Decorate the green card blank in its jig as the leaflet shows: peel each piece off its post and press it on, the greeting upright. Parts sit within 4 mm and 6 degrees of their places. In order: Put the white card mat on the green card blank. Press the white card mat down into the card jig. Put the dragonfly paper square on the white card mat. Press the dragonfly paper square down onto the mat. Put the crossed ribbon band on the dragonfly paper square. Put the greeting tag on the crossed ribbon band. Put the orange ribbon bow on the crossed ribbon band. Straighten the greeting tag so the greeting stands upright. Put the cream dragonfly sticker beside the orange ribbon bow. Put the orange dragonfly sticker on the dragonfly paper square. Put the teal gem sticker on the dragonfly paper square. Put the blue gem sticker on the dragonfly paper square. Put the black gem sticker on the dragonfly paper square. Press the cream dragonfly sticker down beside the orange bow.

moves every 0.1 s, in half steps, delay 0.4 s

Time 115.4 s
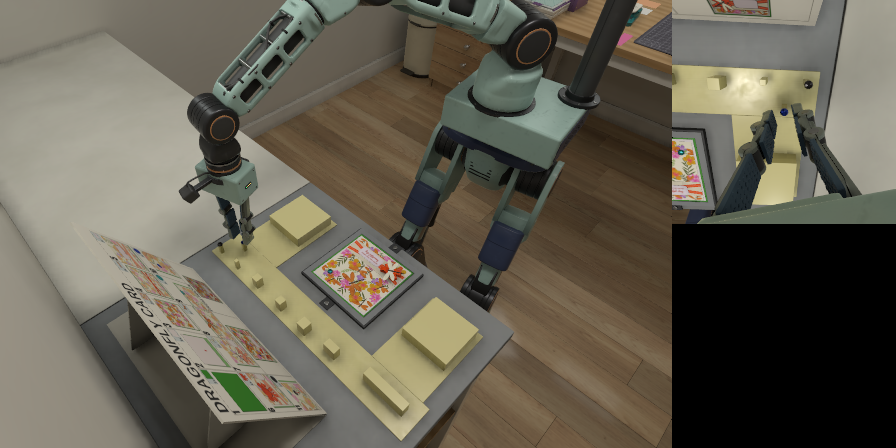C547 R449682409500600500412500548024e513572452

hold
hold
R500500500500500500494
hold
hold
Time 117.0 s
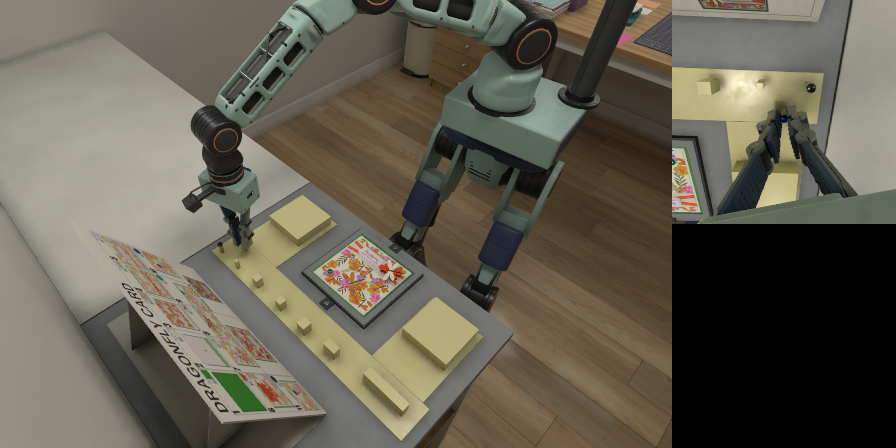C547 R448686409500600501413500549011e513574452

R517474493
R534476487
R565486476
R591498467
R605504461
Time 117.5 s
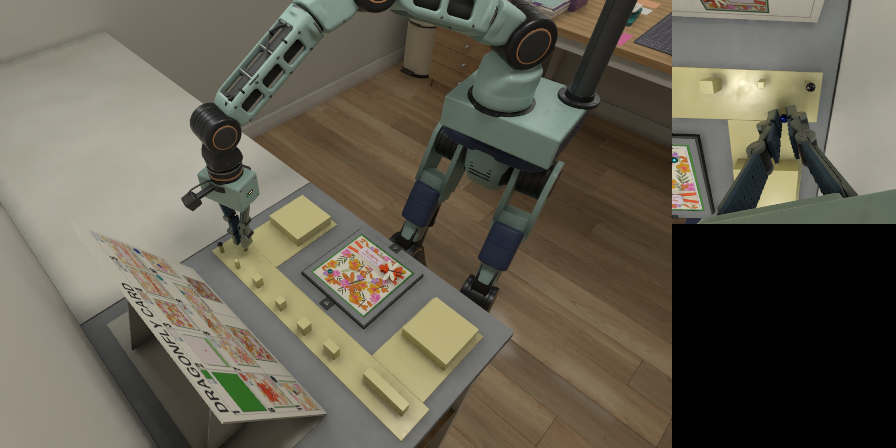C547 R449683409500600500413500549010e514571452

R611504458
R615504455498498499500
R614504457e537466477
R611504458
R611504458
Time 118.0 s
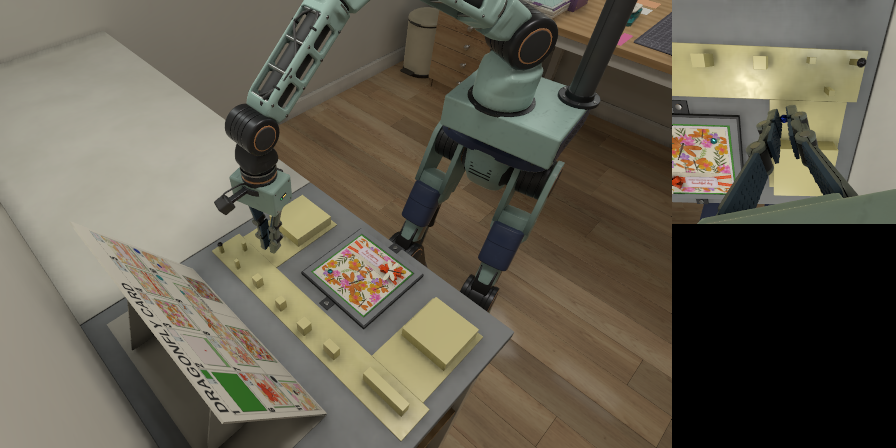C547 R467681402499600500413499549010e521560449

R614506457
R606506459
R586508467
R568512475
R537520486
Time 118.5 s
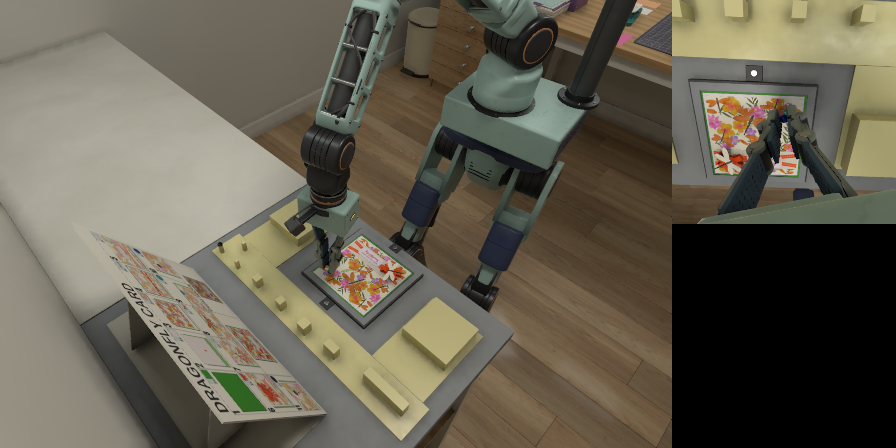C547 R502683388499600500412499548010e535548438

R514524494
R505516498
hold
R500500500
hold
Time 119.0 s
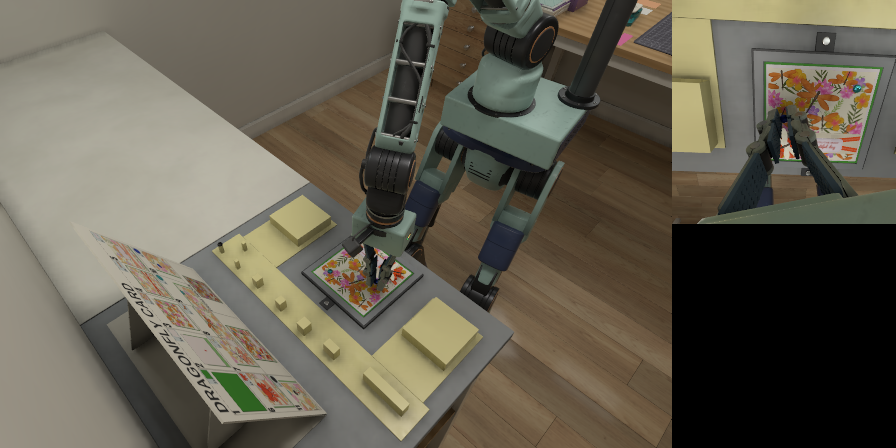C547 R520686381499600500412499548010e541548431

hold
R500504500
R500508500
R498510499
R497508501500498500503
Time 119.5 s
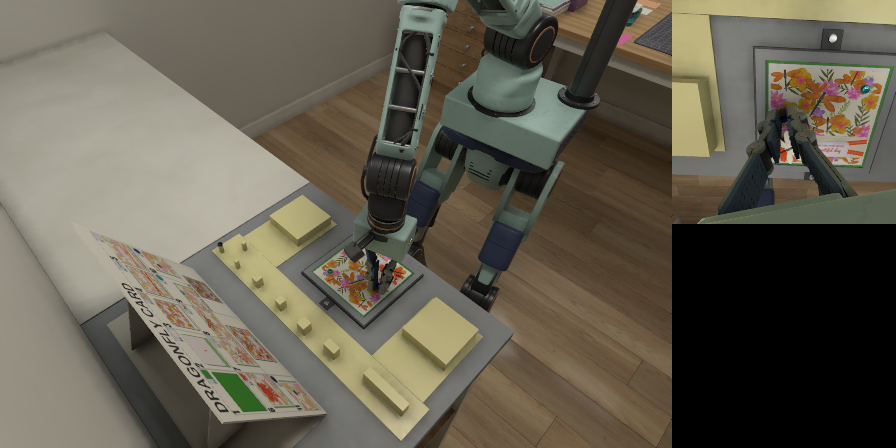C547 R520688381500600500412500548010e541548431

hold
hold
hold
R500500500
R500492500
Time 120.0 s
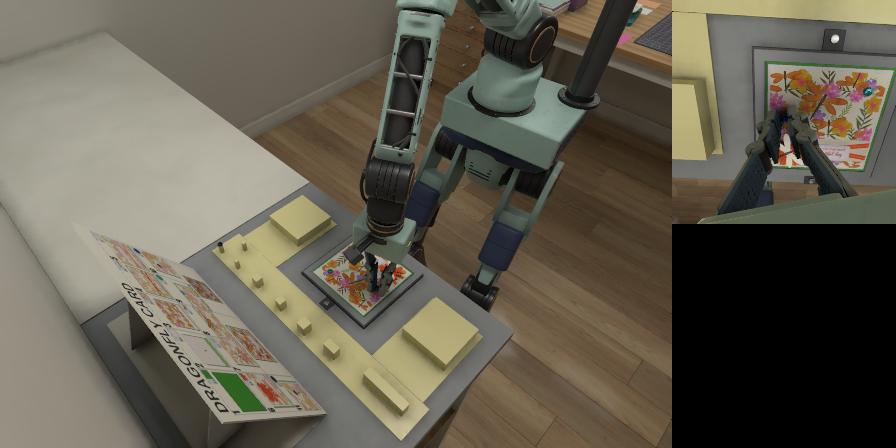C547 R520689381500600500412500547013e540549430

R500486500
R500488500
R500498500
hold
R500502500500500500487
hold
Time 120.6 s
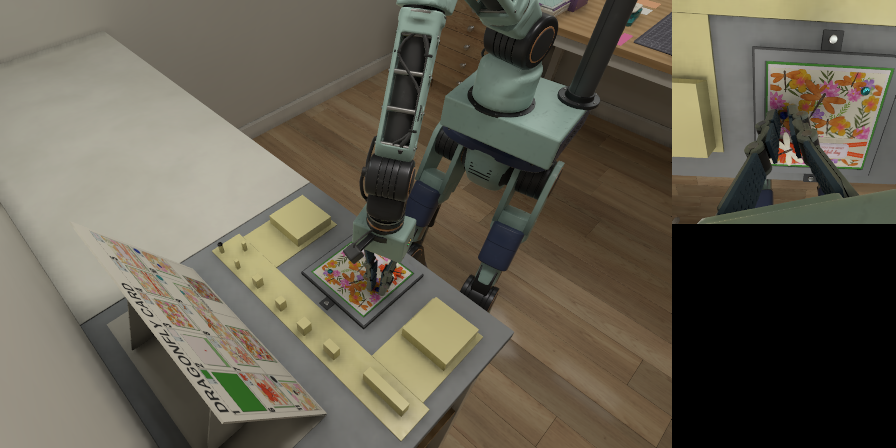C547 R520688381500600500412500547013e541548431

hold
hold
hold
R501508498
R503516499
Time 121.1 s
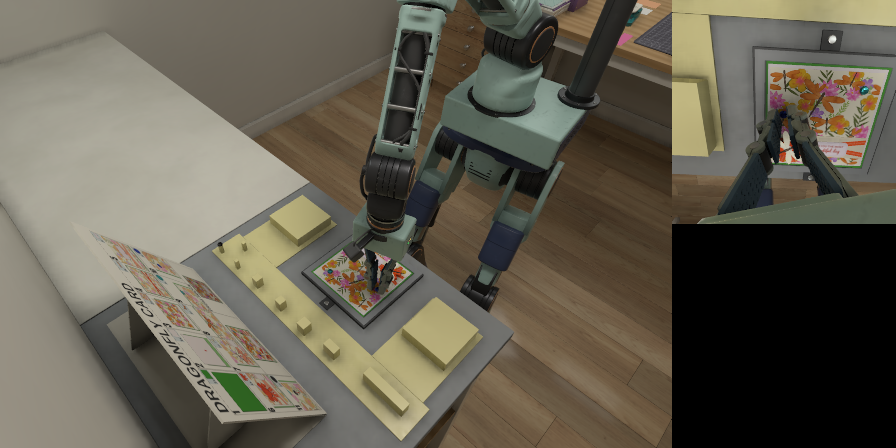C547 R520688381500600500412500547001e541548431

R502514501
hold
hold
R499494502
R494480503500500500518
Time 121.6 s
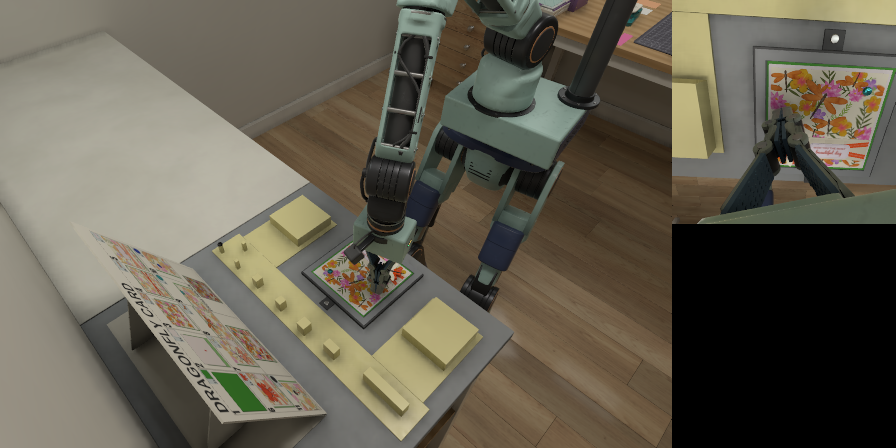C547 R520689381500600500412500547000e540549430

R467462511500490500500
R434454521500478500500
R400468530500464500500
R383488535500452500500
R372500540500444500500e428544557
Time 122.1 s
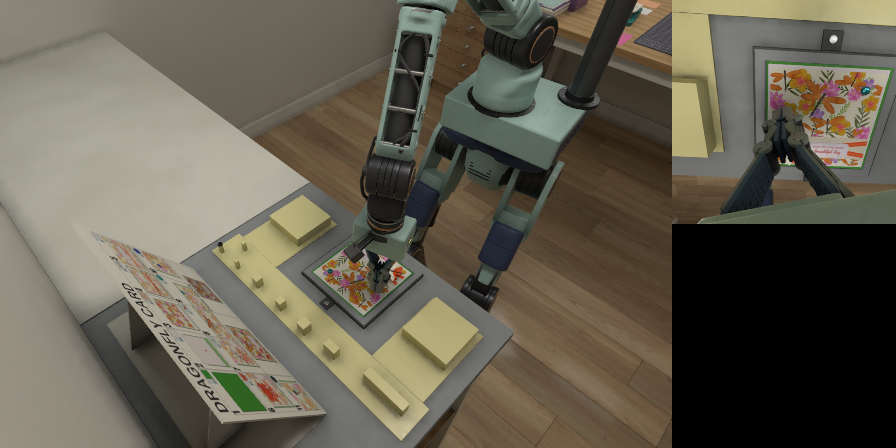C547 R519687381500600499412500547001e541548431

R372500540500442500500
R376500540500444500500
R373498538500444500500
R372500540499442502500
R374500539501444503500
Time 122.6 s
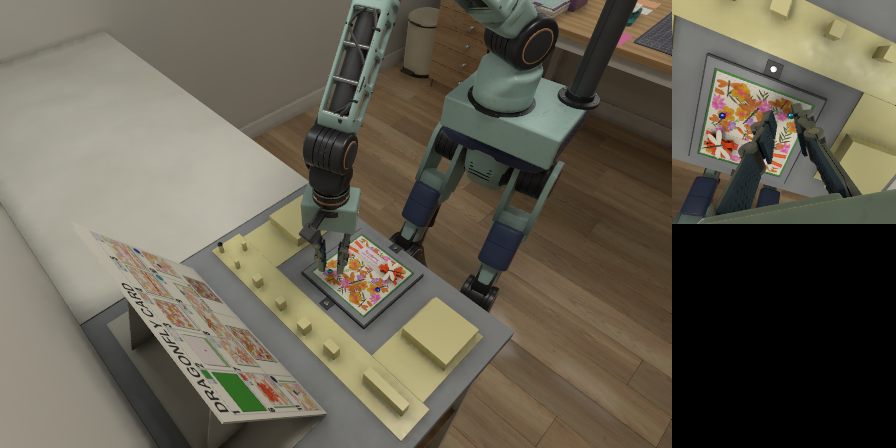C547 R490681391500600499400500508024e525555448

R375498537501444503500
R382498534499446502500
R402500529499456502500
R428500520500468504500
R461500509500482504500
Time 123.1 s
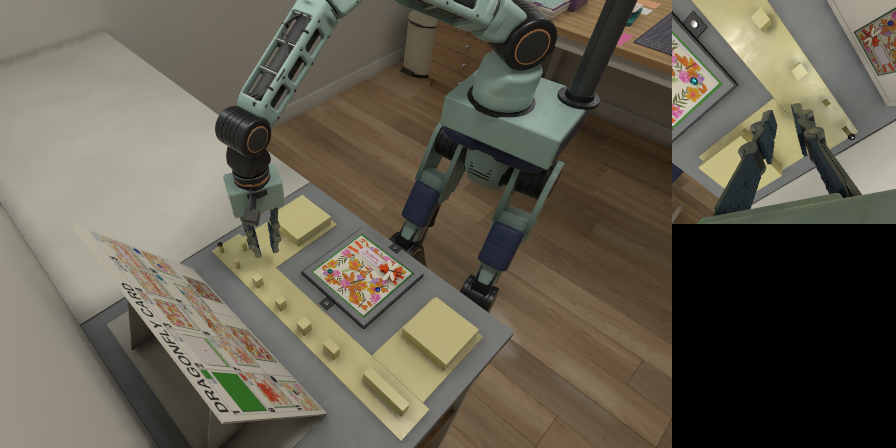C547 R459680401500600500408500461024e514569455

hold
hold
hold
hold
R501512498
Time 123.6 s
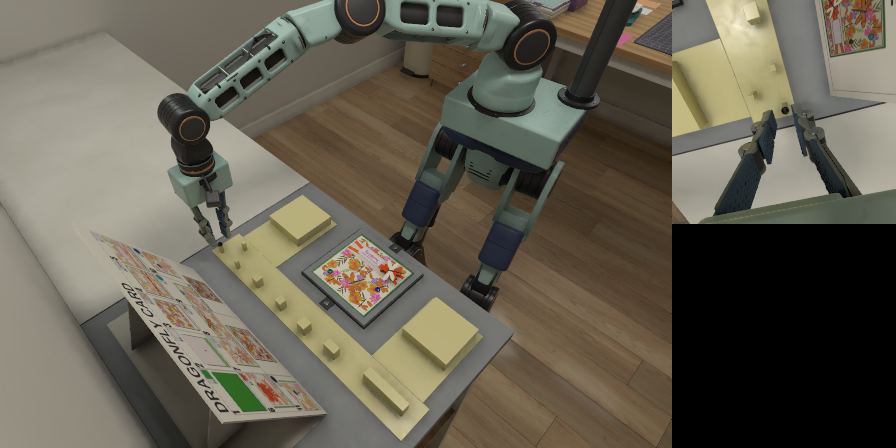C547 R436680408500600500427500432024e508587454

R501524498
R500526500
R500520500
R500512500
R500508500
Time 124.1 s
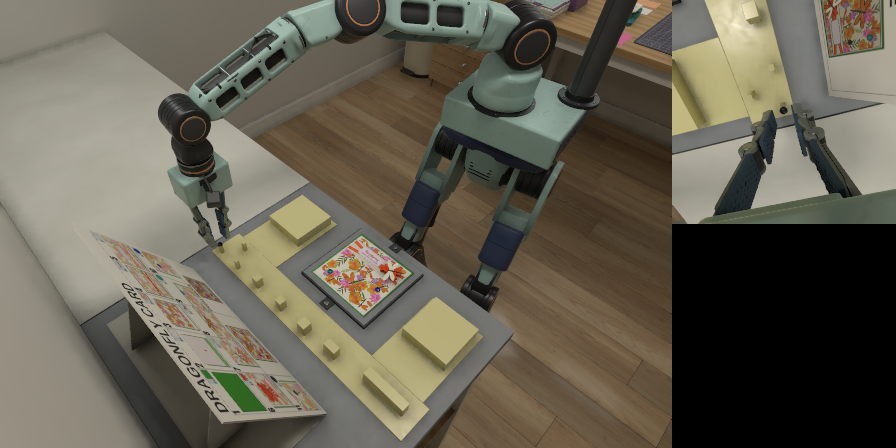C547 R436681408499600500427499431024e508587454

R500504500
R500502500
R500502500502500501494
hold
hold
